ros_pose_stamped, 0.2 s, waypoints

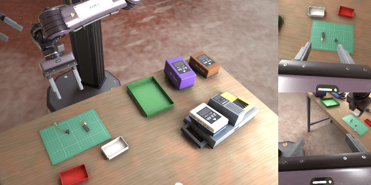R 379 -38 177, -7 88 -48, 93 23 28, 110. L 534 280 124, 41 53 -74, 79 -61 0, 70. Camera 1030 656 783, -65 -17 -74, -31 95 5
right_pose: {position: {x: 0.3788, y: -0.0381, z: 0.1769}, orientation: {x: -0.472, y: -0.718, z: -0.404, w: 0.314}}
right_gripper: {position: 0.1100}
left_pose: {position: {x: 0.5336, y: 0.2801, z: 0.1235}, orientation: {x: -0.839, y: -0.410, z: -0.321, w: 0.158}}
left_gripper: {position: 0.0696}

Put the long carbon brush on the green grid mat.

finished: true
